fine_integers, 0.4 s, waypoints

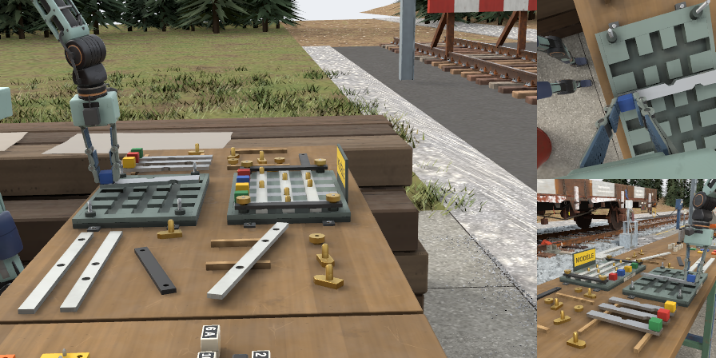R 476 -183 68, 4 14 -99, 99 10 6, 29. Base. Camera 1030 -1770 439, -11 97 -24, 99 10 -2
47645,-18252,6789,-20511,-22864,-2041,2939,0,0,0

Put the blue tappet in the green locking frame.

47763,-18312,6181,-20420,-22939,-2411,1952,0,0,0
